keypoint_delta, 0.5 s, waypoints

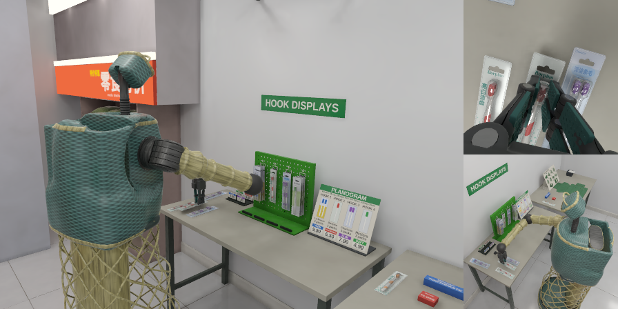R -193 749 2081, 3 100 3, 68 0 -73, 15. Base. Camera 798, 0 21 98, 100 -2 0

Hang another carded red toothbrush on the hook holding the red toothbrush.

R591420395602451588596451595 B500500500
